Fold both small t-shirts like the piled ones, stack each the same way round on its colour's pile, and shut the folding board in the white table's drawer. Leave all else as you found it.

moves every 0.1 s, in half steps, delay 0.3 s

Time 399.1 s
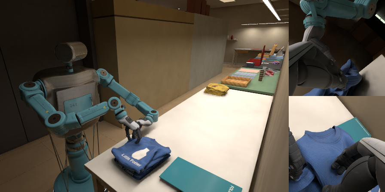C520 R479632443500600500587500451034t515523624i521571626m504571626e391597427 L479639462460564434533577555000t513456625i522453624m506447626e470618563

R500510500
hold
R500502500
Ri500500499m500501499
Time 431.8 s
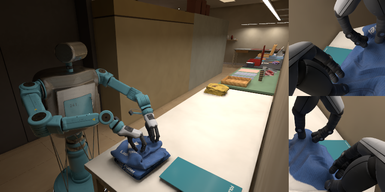C520 R488630419525597494594474478014t515532625i521560625m504561625e381590414 L506630437510597477460525588013t515467624i521439625m504439625e476601540

R500506500 L500508500
hold
L500500500
hold
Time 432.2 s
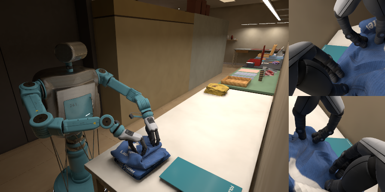C520 R489633419525597494594474478014t515532625i521561625m504561625e381591415 L506633437511597476460526588013t515467624i521439625m504439625e476602540

hold
R503500497 L501500499
R504500496 L503500497
R508500494 L507500496t499500500
R508500491499500499500 L508500494499500499500
R510500490 L510500493
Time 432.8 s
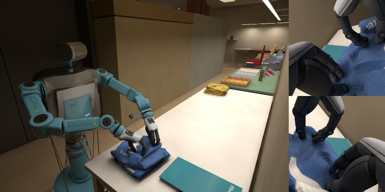C520 R489633419525597494594474478014t515532625i521561625m504561625e382591415 L506633437511597476460526588013t515467624i521439625m504439625e476602540

R512502487 L510500493499500499500
R514500488500500497500 L510500493497500500500
R514500488 L510502493t501500500
R512500487t499501500 L511500491499500499500
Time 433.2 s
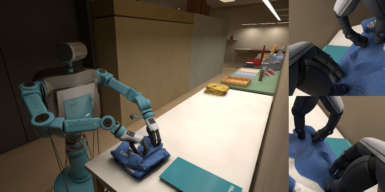C520 R491633417526596494594473478014t515532625i521561625m504561625e384591416 L508633436511596476460527588013t515467624i521439625m504439625e475601538

R512500487499500499500 L511500491
R513500490 L510500493499500499500
R511500491500500497500 L508500494
R507502493t500501499 L506500494
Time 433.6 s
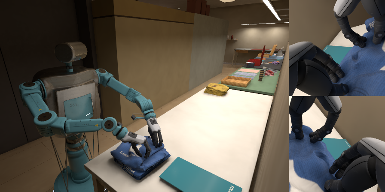C520 R494633414527596494593472478013t515532625i521561625m504561625e386590418 L510633434512596474460528587013t515467624i521439625m504439625e475601536

R506502494 L504500496
Rt500500499
hold
hold
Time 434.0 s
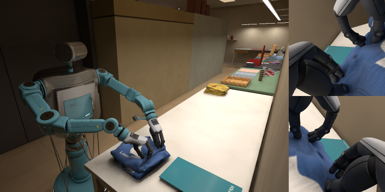C520 R496634412528596493593471478012t515534624i521561625m504561625e387590419 L512633433512596474460529587013t515467624i521439625m504439625e474600535

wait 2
Rt500501500i500498500m500499500
Rt501505499i500496499m500498499
Ri500495499
Ri500497499
Rt500501500
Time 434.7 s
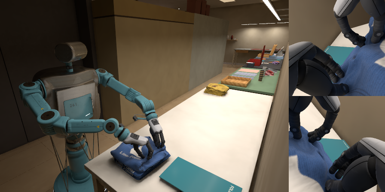C520 R496633412528596493593471478011t515534624i521559625m504560625e387590420 L512633433512596474460529587013t515467624i521439625m504439625e474600535

Rt500499500i500501500
Rt500498501m500500501
hold
Rt499498501i500501501
R501500499 L501500499497500500500
R503500497 L506500497
R506500494499500499500m500499500 L508502497
R508502491500500497500i500499500 L511500494499500499500
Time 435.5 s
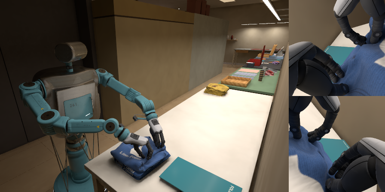C520 R496633412528596493593471478009t515535624i521558625m504559625e387590420 L512633433512596474460529587013t515467624i521439625m504439625e474600535

R511502488500500497500 L513500493
R512502487499500496500i500502500m500501500 L517500491497500497500
R514500486t500498500i500503500m500502500 L517500491496500499500
R514500486500502497500i500503500 L517500491496500499500
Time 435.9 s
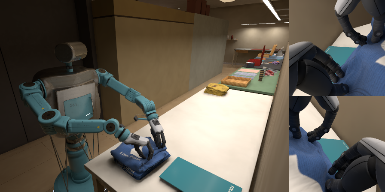C520 R497634411530595493593470478009t515534624i521558626m504559625e389590421 L514633432513595472461530587013t515467624i521439625m504439625e474599533

R512500487499502496500 L517500491
R513502490m500501500 L515500493499500499500
R508502491 L510500493499500499500t499500500
R508500494 L507502496
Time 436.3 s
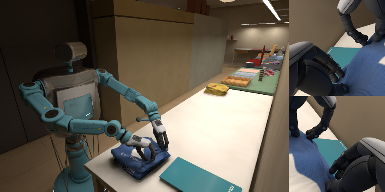C520 R500633408532595492592467478013t515532624i521560625m504560625e391589424 L518633430513594470461533586013t516468624i521439625m504439625e473598530

L506502497
L501500499499500499500t499499500
Rt500501501 L500500500
Lt500499500
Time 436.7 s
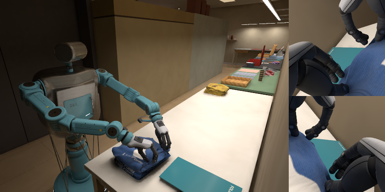C520 R502634406533594492592466478014t515532624i521560625m504561625e393589426 L520633428514594469461534586013t515468624i521439625m504439625e472597528

hold
Rt500501500
hold
L501502499
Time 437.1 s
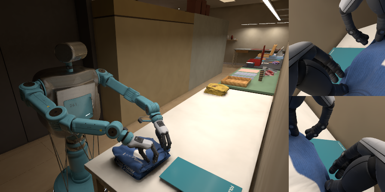C520 R502634406533594492591466478013t515533625i521561625m504561625e393589426 L520633428515594469461534586013t515467624i521439625m504439625e473597529

Rt500500499
hold
hold
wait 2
Rt499500500
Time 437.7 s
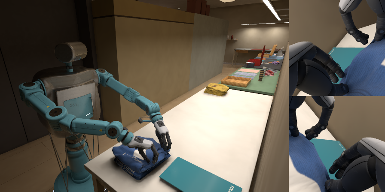C520 R502634406533594492591466478013t515533624i521560625m504561625e393589426 L520634428515594469461534586014t515468624i521439625m504439625e472597528

hold
hold
hold
Lt500501500
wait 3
R500494500 L500494500t500499500
R500486500t500501500 L500486500
R500474497 L500474500
R497464500 L497464503
R482454505501500501500t500499500e478476465 L492454517503500503500
R463450509502502507500t500499500 L484450531507498504500
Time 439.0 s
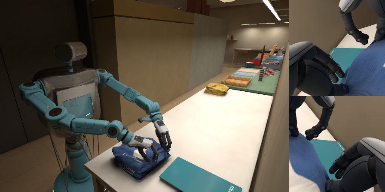C520 R502632406533594492592466478013t515533624i521560625m504561625e393588425 L520632428514594469461534586013t515467624i521439625m504439625e473596529

R444452512504504513500 L474452547511498505500
R434456517505506515500 L467456557516500507500
R428456517506506517500 L464458563517500508500e526482550
R425458520506504517500 L463456564516498510500e523478548
